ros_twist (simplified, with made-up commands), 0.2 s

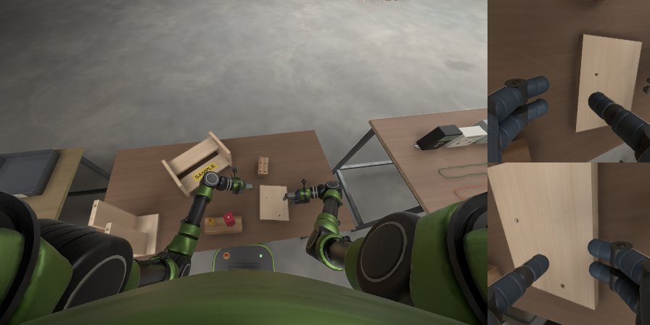R 404 -250 66, 3 50 -86, -4 -86 -50, 36, tips 0 -27 145, 12 26 146, -12 26 147. L 436 -11 143, 17 -42 -89, -8 -91 41, 36, tips 0 27 145, 12 -26 147, -12 -26 147. Base. Head 0 60. Camera 100 -2 1013, 50 0 -87, 0 -100 0

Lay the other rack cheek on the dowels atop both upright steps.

right_twist: {linear: {x: 0.000, y: 0.000, z: 0.000}, angular: {x: 0.00, y: 0.00, z: 0.00}}
right_gripper: {position: 0.036}
right_thumb: {thumb_x: 0.000, thumb_y: 0.000, thumb_z: 0.000}
right_index: {index_x: 0.000, index_y: 0.000, index_z: 0.000}
right_middle: {middle_x: 0.000, middle_y: 0.000, middle_z: 0.000}
left_twist: {linear: {x: -0.050, y: -0.161, z: -0.145}, angular: {x: -0.16, y: 0.38, z: -0.11}}
left_gripper: {position: 0.036}
left_thumb: {thumb_x: 0.000, thumb_y: 0.000, thumb_z: 0.000}
left_index: {index_x: 0.000, index_y: 0.000, index_z: 0.000}
left_middle: {middle_x: 0.000, middle_y: 0.000, middle_z: 0.000}
cmd_vel: {linear: {x: 0.000, y: 0.000}, angular: {z: 0.00}}
head: {pan: 0.00, tilt: 0.00}
